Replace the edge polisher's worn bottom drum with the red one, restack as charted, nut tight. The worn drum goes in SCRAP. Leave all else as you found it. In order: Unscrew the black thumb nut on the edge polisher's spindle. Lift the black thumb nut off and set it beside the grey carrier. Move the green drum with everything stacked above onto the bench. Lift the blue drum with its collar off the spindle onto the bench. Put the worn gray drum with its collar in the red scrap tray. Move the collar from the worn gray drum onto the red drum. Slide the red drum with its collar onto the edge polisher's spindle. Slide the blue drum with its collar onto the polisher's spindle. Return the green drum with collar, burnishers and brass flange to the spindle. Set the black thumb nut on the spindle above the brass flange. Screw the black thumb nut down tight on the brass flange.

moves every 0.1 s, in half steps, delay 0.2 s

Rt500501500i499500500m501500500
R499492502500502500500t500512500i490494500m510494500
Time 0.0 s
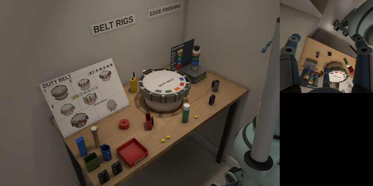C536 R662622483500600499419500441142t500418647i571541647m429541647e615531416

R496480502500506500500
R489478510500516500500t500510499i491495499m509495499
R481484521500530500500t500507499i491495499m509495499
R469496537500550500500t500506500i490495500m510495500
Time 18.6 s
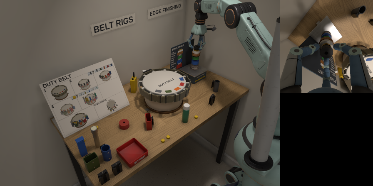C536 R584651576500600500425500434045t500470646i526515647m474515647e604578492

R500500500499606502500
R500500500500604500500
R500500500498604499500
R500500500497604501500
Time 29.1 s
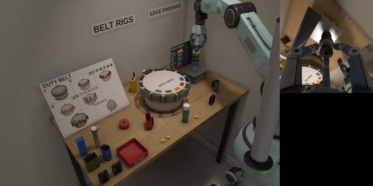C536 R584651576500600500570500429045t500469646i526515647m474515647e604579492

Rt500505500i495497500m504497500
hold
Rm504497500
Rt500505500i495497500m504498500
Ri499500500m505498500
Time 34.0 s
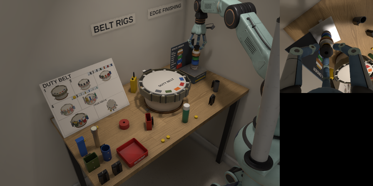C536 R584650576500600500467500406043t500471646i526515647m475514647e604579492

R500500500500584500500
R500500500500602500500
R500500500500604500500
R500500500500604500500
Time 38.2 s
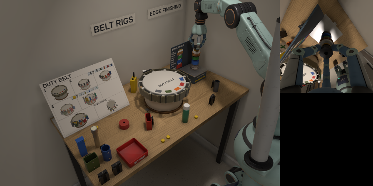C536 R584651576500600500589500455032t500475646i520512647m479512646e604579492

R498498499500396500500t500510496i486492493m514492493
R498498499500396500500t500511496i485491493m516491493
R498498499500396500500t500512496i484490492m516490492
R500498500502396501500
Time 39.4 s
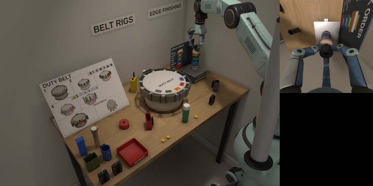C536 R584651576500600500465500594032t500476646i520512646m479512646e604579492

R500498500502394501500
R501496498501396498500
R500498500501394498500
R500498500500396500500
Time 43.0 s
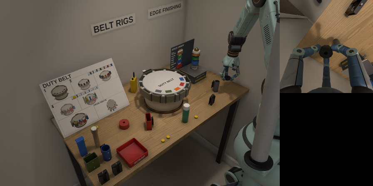C536 R625686525500600500427500568032t500475646i520511646m480512646e620553475

R510580487500514500500
R504560493
R501540498
R500520500500500500500t500511496i486493494m513492494
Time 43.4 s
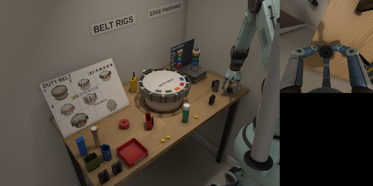C536 R628704522500600500437500578032t500475646i520511646m480512646e622563484

Rt500508496i489495495m510493495
hold
hold
R500502500t500509497
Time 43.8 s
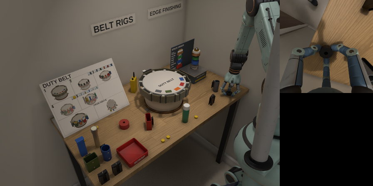C536 R628706522500600500438500578032t500475646i520512646m479512646e622565486

R500506500
R500510500
R500510500
R500510500
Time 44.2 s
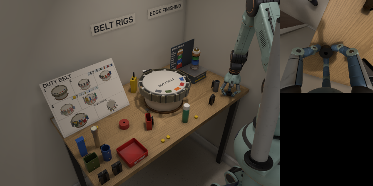C536 R628707522500600500437500578032t500475646i520512646m479512646e622566487

R500500500t500511496i487493494m513492494
R500498500
hold
hold
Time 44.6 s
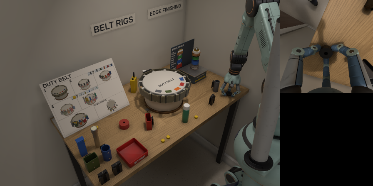C536 R628707522500600500437500578032t500475646i520512646m479512646e622566487

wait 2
Rt500506498i493496497m508496497
Rt500501500i499500500m501500500
Rt500498500i502501500m498501500
Rt500496500i503502500m497501500
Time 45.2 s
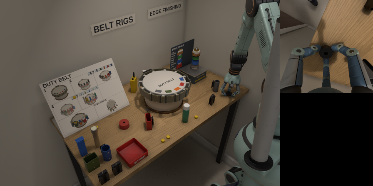C536 R628707522500600500437500578033t500475646i520512646m479512646e622566487

Rt500490500i509505500m492504500
Rt500485500i514508500m486508500
Rt500489500i512506500m489507500
Rm493504500
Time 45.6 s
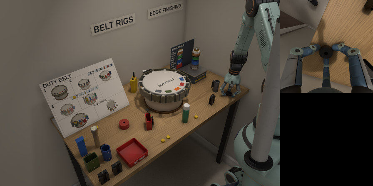C536 R628707522500600500437500578046t500468646i526515646m474515646e622566487

hold
hold
R500494500
R500480500
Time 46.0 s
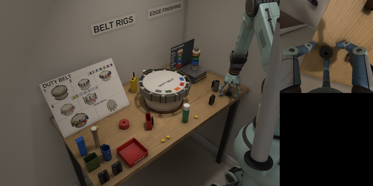C536 R628707522500600500437500578066t500459646i536520646m465520646e622566487

R499460502
R496436502
R492418509
R482410522
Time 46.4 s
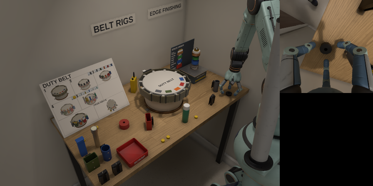C536 R627696522500600500437500578066t500459646i536520646m465520646e621560481

R470412536
R459420550
R451432560
R446440568
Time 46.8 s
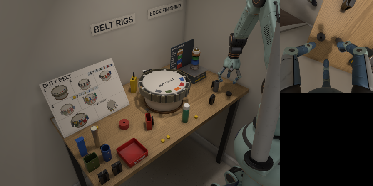C536 R622680529500600500437500578066t500459646i536520646m465520646e619552473

R444444572
R442446571
R444448569
R442446571
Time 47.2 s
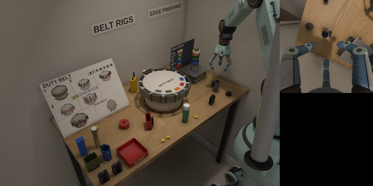C536 R608665546501600500438500578066t500459646i536520646m465520646e614554474

R445448570
R444446569
R445448567
R445450567
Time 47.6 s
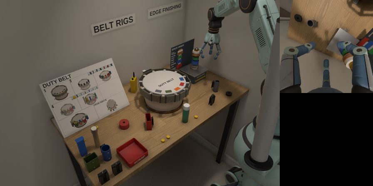C536 R597655560501600500438501578066t500459646i536520646m465520646e610560480

R453456561
R463470548
R474490533
R485512521
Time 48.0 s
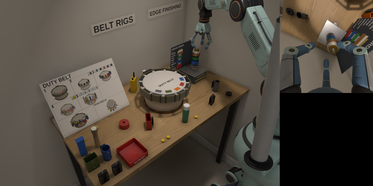C536 R587645572501600500438501578066t500459646i536520646m465520646e605572489

R493536512
R497562505
R500576500
R500580500
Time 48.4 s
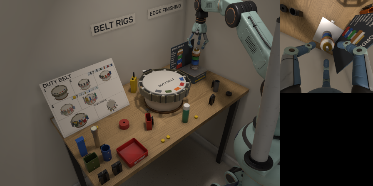C536 R585652576501600500438500578066t500459646i536520646m465520646e604578492

R500570500
R500554500
R500530500
R501512498
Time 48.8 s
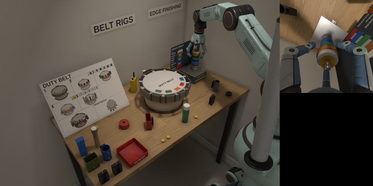C536 R585667576500600500438500578066t500459646i536520646m465520646e603582494

hold
R500500500
hold
Rt500504500i496498500m504498500
hold
Rt500504500i496498500m504498500
